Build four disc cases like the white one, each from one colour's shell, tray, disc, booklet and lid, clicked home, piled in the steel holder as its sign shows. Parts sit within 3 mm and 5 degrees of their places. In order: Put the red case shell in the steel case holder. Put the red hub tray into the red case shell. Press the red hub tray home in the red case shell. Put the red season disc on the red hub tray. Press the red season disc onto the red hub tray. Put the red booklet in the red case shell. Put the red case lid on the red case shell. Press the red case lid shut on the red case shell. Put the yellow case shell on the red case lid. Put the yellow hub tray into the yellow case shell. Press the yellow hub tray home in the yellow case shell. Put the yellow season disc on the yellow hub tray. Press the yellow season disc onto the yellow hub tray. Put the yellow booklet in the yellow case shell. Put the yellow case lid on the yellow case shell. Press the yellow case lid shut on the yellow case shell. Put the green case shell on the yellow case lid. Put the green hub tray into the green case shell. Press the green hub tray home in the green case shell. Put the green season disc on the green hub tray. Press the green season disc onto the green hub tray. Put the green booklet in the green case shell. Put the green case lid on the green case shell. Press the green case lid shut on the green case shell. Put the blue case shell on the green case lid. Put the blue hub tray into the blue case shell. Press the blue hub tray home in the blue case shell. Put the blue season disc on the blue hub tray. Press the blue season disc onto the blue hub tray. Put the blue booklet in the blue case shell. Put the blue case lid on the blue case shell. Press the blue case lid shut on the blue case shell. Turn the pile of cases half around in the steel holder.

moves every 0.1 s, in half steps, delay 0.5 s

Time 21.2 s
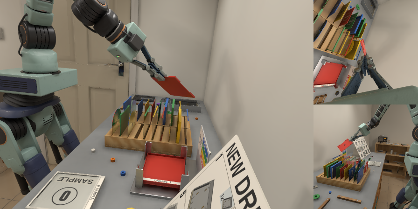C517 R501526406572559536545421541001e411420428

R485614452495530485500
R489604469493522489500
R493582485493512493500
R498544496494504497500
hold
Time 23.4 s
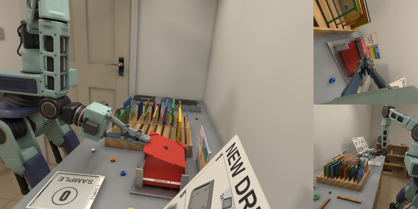C517 R492569377595528487527404495001e428461392

R500504496496500502500
R502506500492500501500
R504508500494498501500
R504504500496498502510
R500500500498500500508
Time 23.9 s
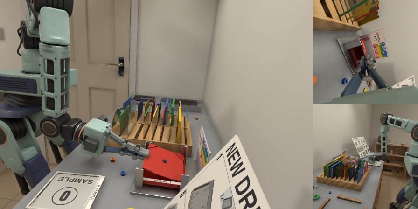C517 R492581376596525488524403492001e429475387

hold
hold
R500500500500500504500
R500498500502500516500
R498498500505500533500
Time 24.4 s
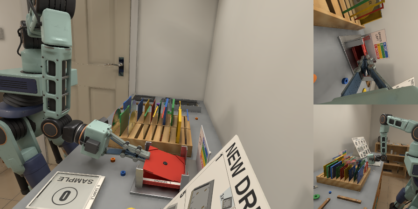C517 R493582376596526488526403497005e431476387

R498496498504500543500
R502496498505500549500
R506496499505500551500
R506498499505500551500
R506502499506500547500e488446541
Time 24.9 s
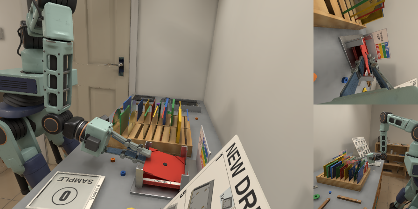C517 R492582376593534488534406496014e431472389

R504502498506500541500
R498504500504500524500
R494508501
R490508503
R490504501
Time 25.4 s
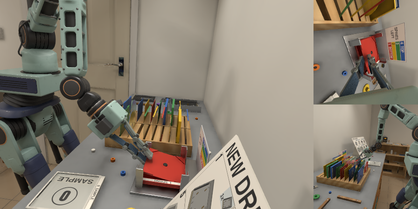C517 R493581376569571491571430492014e432449406

R492490501
R498480500500500498486
R530476497499500492500
R559482494499500488500
R547492494499500492500
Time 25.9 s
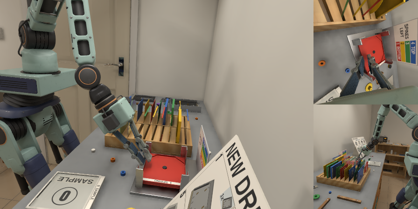C517 R492582376558581492580441490014e430444408

R516498498
hold
R500500500500500498500
R500500500
hold
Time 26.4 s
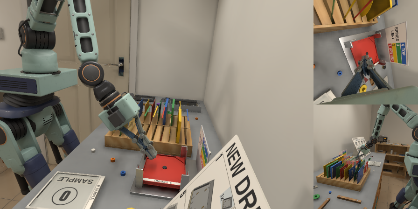C517 R499578375563577492577437490000e430444409

R502504500
R514524497
R527544495
R522546496e524540484
R510536499
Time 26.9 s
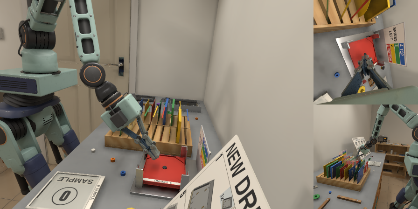C517 R500578375564577492576436490000e431444409

R502522498
R502522500
hold
hold
R500512500
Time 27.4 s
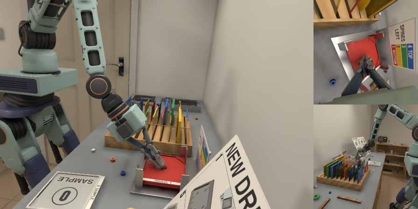C517 R504586374564577492576436491000e435451407

R498504500
R498504500
hold
hold
R498490500
R498474502498496502517
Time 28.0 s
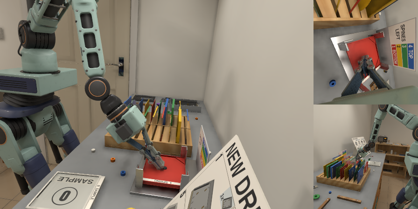C517 R504586374564576492575435491000e436452406

R493454509490474501500
R484442519480448502500
R473436530474434503500
R464434543471428505500
R457436550471426505500
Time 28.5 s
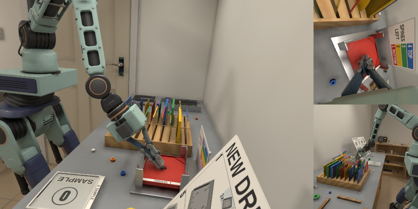C517 R504584374564577492576436491000e435451407

R453438552472424503500
R451444552474424503500
R451450553473426505500
R454458556473426507500
R454464558473424507500
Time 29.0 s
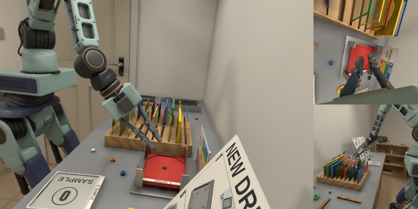C517 R498568382561579509568442544017e427439410

R456472558473424505500
R456480560473424505500
R458486562473424507500
R460490558473426507500
R462496559473426507500
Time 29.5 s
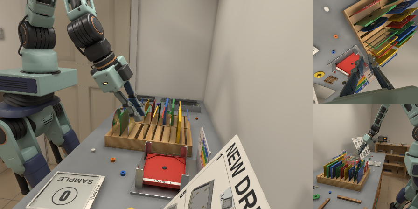C517 R486555395547585525527459587017e419427421

R464500557473424507500
R467504553475426508500
R469506549475426506500
R471508545475426506500
R476510538475428506500
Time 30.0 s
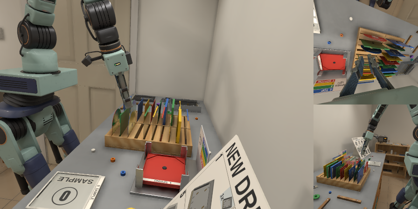C517 R473549412521594526456485589017e413420433

R486512523480440504500
R493512511484454502500
R495508506492474501500
hold
R500500500500500500500
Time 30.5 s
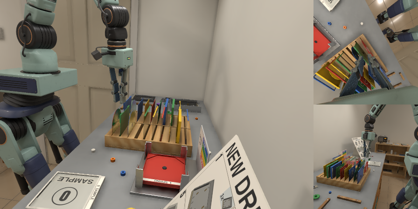C517 R465551426502600510409498540017e410416443

hold
R500502500
R498518502
R496534504
R498536502
R500530502
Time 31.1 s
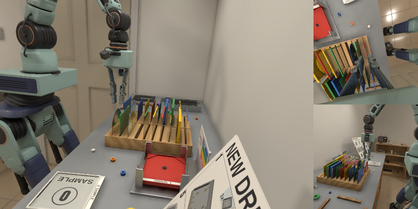C517 R463553428499600500401499513017e410416447

R500520500
R500510500500500500483
hold
hold
hold
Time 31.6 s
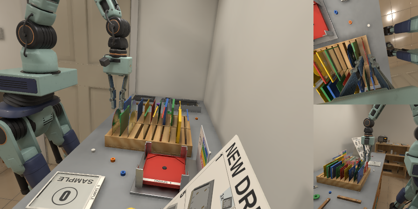C517 R463558429499600500401499513017e414418446

hold
hold
hold
hold
R500468500
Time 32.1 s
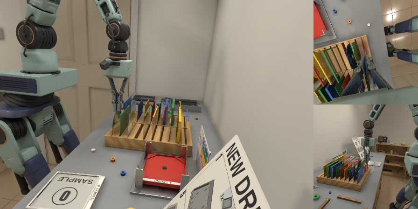C517 R462561429499600500401499513001e416419445

R500430500
R500398500
R500380498502502500500
R500380498504506500500
R500392498510516497500
R503422492523538490500
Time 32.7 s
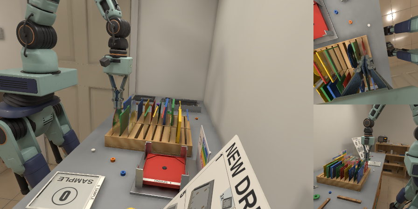C517 R463556429499600500401499513000e414418446

R504452484534560485500
R508468475542570484500
R511474469544570484500
R516484463544570486500
R516492461543570488500
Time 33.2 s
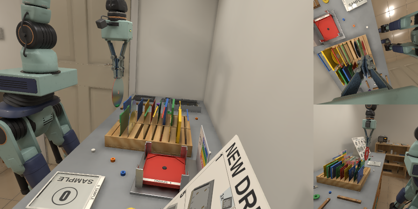C517 R463526429502600505403501522000e393410451

R520500458545568488500
R521508454545566490500
R525514450547568492500
R527518448547568494500
R527524444549566495500
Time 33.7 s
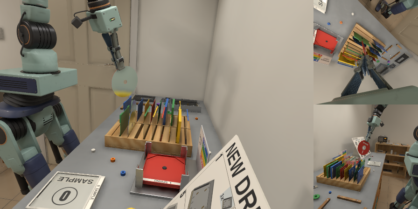C517 R466519421529590533436493577000e389410448

R530528443549564493500e545526450
R532530439549566493500e545530448
R536534439549566493500
R536544435549566491500
R539554433549564489500
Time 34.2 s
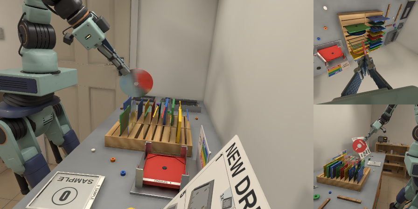C517 R473522408560570539491457590000e397413437

R541570432548564487500
R542588436544562484500
R537606451538552484500
R531614467532542485500
R522602482521530488500
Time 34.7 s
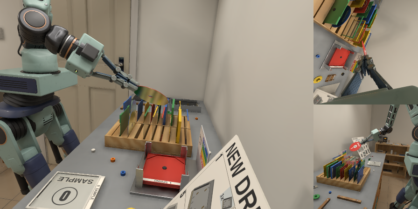C517 R481531392582551525530424557000e409422422

R513582493513522489500
R506544501507512495500
hold
hold
R500500502500498500500
